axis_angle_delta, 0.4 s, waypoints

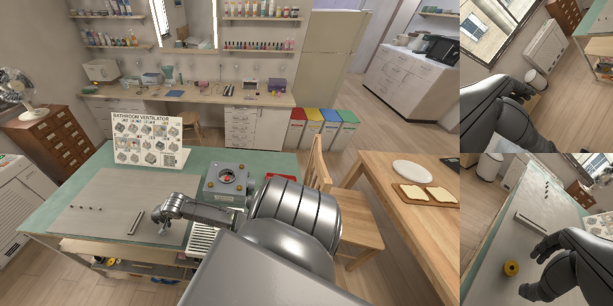R 484 -245 72, -1 -1 -100, 100 8 -1, 38, tips 12 14 105, 20 64 105, 5 65 105, -8 34 55, -18 33 50. L 384 416 420, 0 0 -100, -100 0 0, 81, tips 13 10 103, 18 -89 104, 3 -90 105, -11 -90 102, -24 -88 86. Base. Head -62 42. Camera 91 -73 757, 34 -66 -67, -89 -46 0

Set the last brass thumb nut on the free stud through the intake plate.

right position: 1.1 1.6 -0.6; rotation: 0.08 -0.14 0.99 2.7; gripper: 3.8; thumb: 0.0 0.0 0.0; index: 0.0 0.0 0.0; middle: 0.0 -0.1 0.0; ring: 0.0 0.0 -0.1; little: 0.0 0.0 -0.1
left position: 0.0 0.0 0.0; rotation: -0.13 -0.98 -0.12 0.1
base: 0.0 0.0 0.0
head: 0.1 0.0
